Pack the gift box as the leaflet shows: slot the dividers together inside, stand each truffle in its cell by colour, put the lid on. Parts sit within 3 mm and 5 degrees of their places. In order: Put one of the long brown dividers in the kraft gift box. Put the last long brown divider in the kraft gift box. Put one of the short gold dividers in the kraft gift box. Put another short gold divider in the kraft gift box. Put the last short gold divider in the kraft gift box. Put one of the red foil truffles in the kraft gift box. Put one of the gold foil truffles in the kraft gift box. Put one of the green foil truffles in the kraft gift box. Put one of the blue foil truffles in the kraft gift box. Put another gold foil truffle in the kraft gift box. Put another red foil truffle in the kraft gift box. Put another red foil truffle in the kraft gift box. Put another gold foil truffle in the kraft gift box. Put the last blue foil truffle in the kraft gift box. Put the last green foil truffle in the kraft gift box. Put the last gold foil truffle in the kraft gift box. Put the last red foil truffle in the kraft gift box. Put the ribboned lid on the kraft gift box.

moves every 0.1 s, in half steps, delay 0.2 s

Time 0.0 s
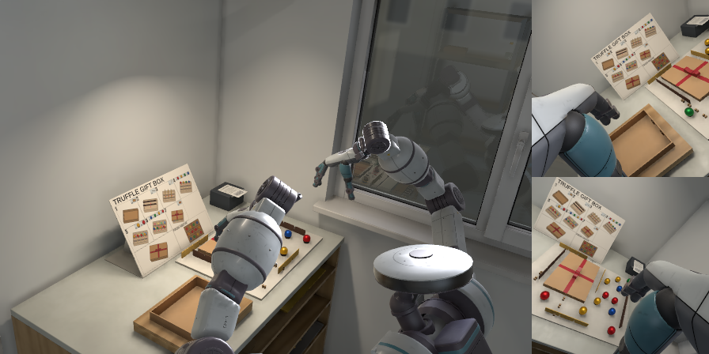C524 R579693660500600500422500563119t521486652i530630654m506630655e686706675 L503700563500600500578500437119t521514652i530370654m506370654e487701451

hold
R500496500 L500496500
R501488498e489500504 L501490498e494504510
R503478497e485498505 L501480498e490502518
R501472498e486488504 L501470498e493494518
R501464498500500500500e487478502 L501462498e496484517
R501454498e487470500 L503454500e499474517
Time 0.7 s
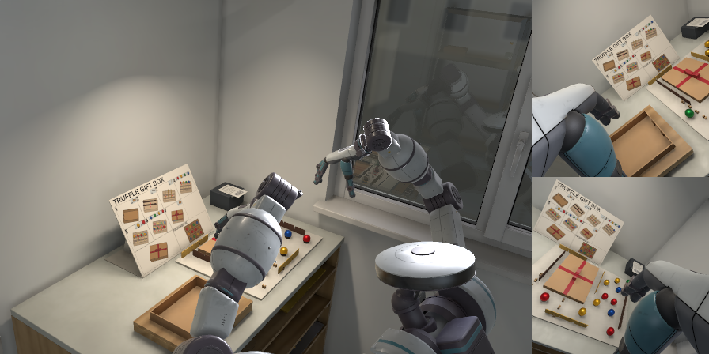C524 R579690660500600501422500563119t521486652i530630654m506630655e684706676 L503697563500600500578500437119t521514652i530370654m506370654e486702453

R500446500e483466499 L502446501e497472519
R500448500e482466500 L500448500e500472518
R500456500e488466498 L500456500e501470511
R500458500e494466498 L500458500e501468508
R500456500e494462498 L500456500e502468507
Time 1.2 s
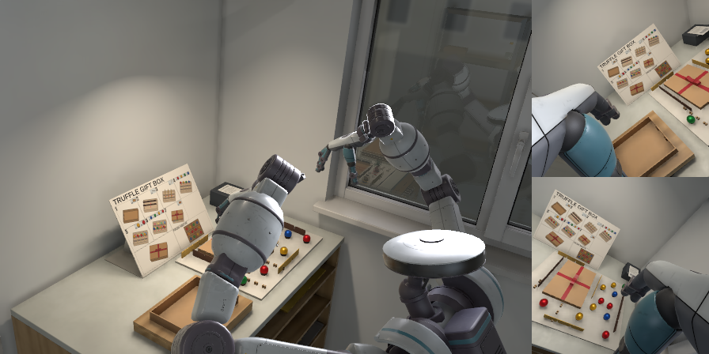C524 R580677660500600500422499563119t521486652i530630654m506630655e680699676 L503684563500600500577500437119t521514652i530370654m506370654e486695458

R500454500e494462498 L500456500502500501500e502466507
R500456500e495462496 L500456500e502466507
R500458500e497464497 L500458500e502466507
R500458500e497462497 L500458500e502464507
R499456502e497460497 L500456500e503462508
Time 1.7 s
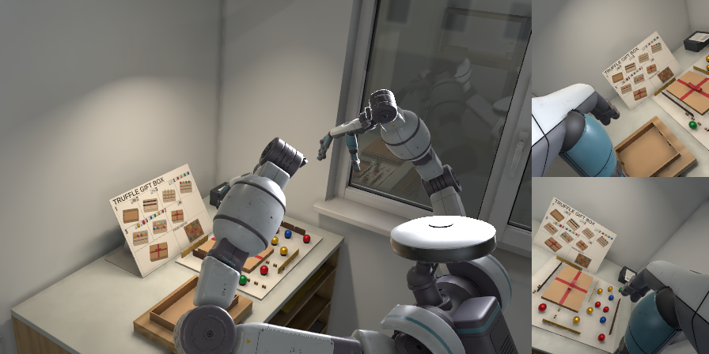C524 R580666659500600500422500563119t521486652i530630654m506630655e679689675 L503673563500600501577501437119t521514652i530370654m506370654e486687460

R500452500502500501500e495458496 L500454500e503462508
R498456499e494462498 L500456500e502464510
R500456500e495462496 L500456500e502464507
R500454500e495460496 L500454500e503462508
R500460500e497464497 L500460500e502466507
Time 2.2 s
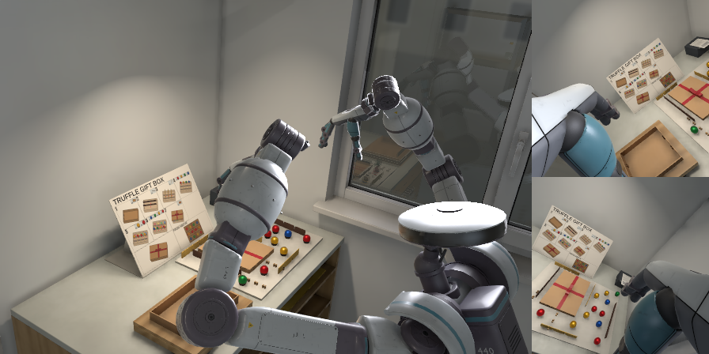C524 R580654659499600501422499563119t521486652i530630654m506630655e678679674 L503661563500600500577501437119t521514652i530370654m506370654e487678462

R500458500e497462497 L500458500e503466508
R500460500e498462496 L500460500e502466507
R500460500e498462496 L500458500e503464505
R500460500e498462496 L500460500e503466505
R500460500e500462497 L500460500e503466505
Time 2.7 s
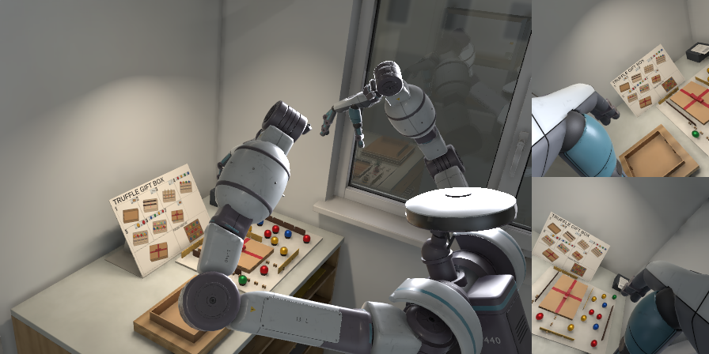C524 R580643660499600501422499563119t521486652i530630654m506630655e677669674 L503650563500600501577501437119t521514652i530370654m506370654e488669463

R500456500e500458494 L500458500e503462505
R500456500e500458494 L500456500e505460504
R500458500e500460494 L500458500e503462505
R500464500e504462495 L499464502e504466501
R499472502e508464494 L499474502e508468497
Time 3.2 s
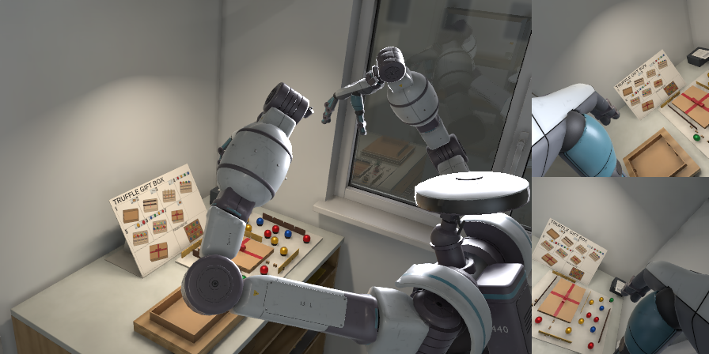C524 R580632660499600501422499563119t521486652i530630654m506630655e676658673 L503639563499600501577501437119t521514652i530370654m506370654e489659464

R497484503498500499500e505476497 L499484502e505480494
R497496503e498492499 L496494502498500499500e503490497
R496506502 L496504502
hold
R500494500
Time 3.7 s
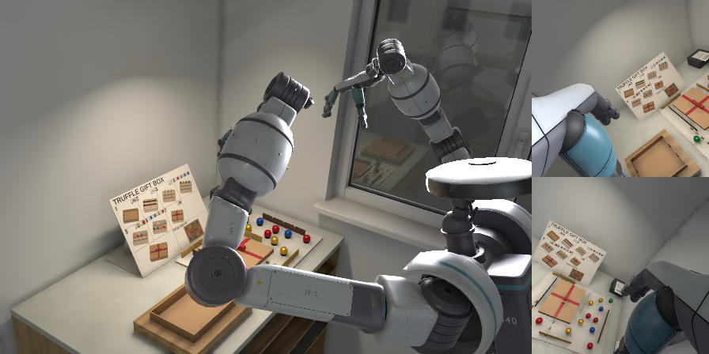C524 R579628660500600500422500563119t521486652i530630654m506630655e677651672 L503635563500600500577500437119t521514652i530370654m506370654e490653464

hold
hold
hold
Ri501500500
Ri502500500m502500500 L499500502
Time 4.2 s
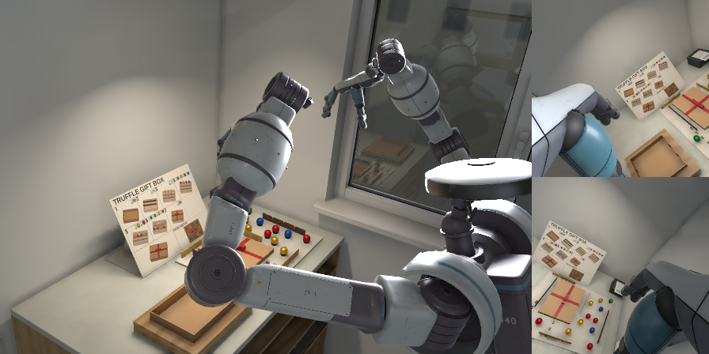C524 R579627660500600500422500563119t521486652i530630654m506630655e677652672 L503635563500600500577500437119t521514652i530370654m506370654e490653464

Ri503500500m503500500
hold
hold
hold
hold
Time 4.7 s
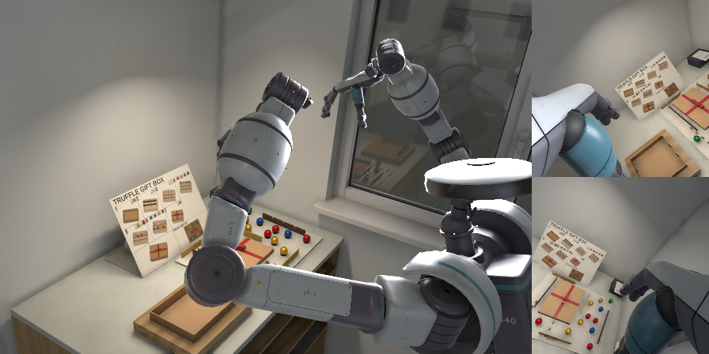C524 R579627660500600500422500563119t521486652i533629654m509630655e677652672 L503635563500600500577500437119t521514652i530370654m506370654e490653464

Ri501500500
B504502500
B514506500
B528513499
B541519499
B550524499
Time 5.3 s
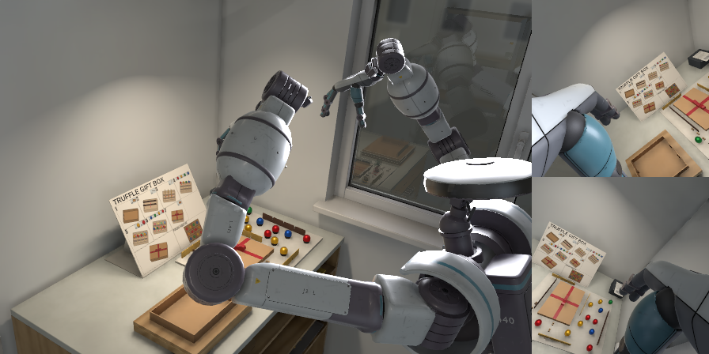C524 R578627660499600501422499563119t521486652i534629654m509630655e675652672 L501634563499600500577500437119t521514652i530370654m506370654e488653465

B553525500
B549523499
B540519499
B527513499
L519490496500500503500 B512506500
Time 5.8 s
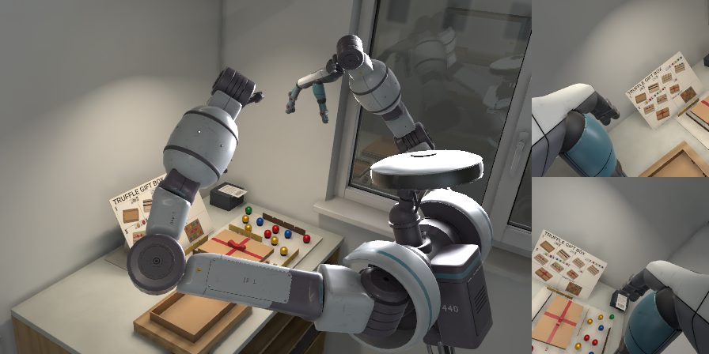C524 R547628668501600500422500563119t521486652i534629654m509630655e649652678 L470636572501600500577499437119t521514652i530370654m506370654e462653471

hold
hold
hold
L497502500
hold
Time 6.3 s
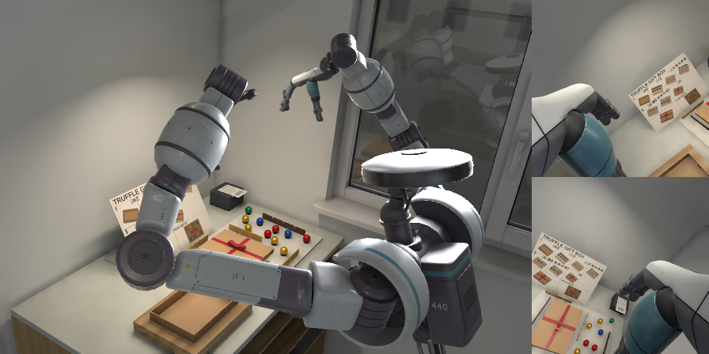C524 R545627669500600500422500563119t521486652i534629654m509630655e642652680 L468634572500600500577500436119t521514652i530370654m506370654e454653473

hold
hold
hold
hold
hold
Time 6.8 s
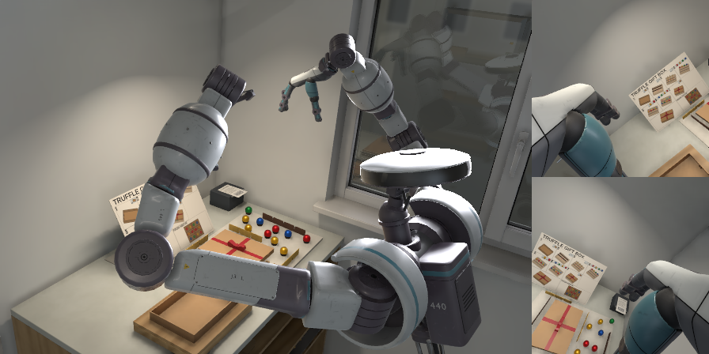C524 R543627669500600500422500563119t521486652i534629654m509630655e642652680 L467635572500600500577500436119t521514652i530370654m506370654e454653473

E502507
E509529
E519561
E528592
E533608
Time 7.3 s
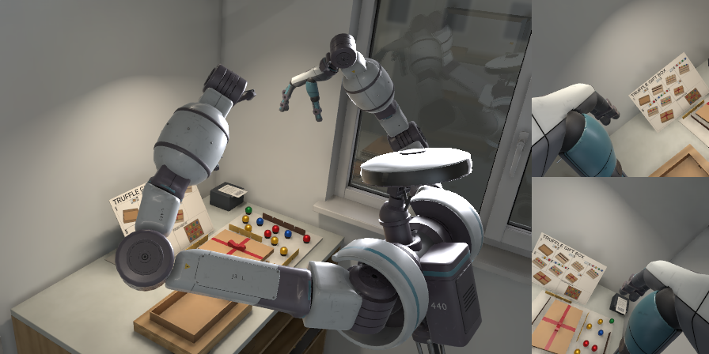C524 R544627669500600500422500563119t521486652i534629654m509630655e642652680 L467635572500600500577500436119t521514652i530370654m506370654e454653473

E532604
E525580
hold
hold
hold
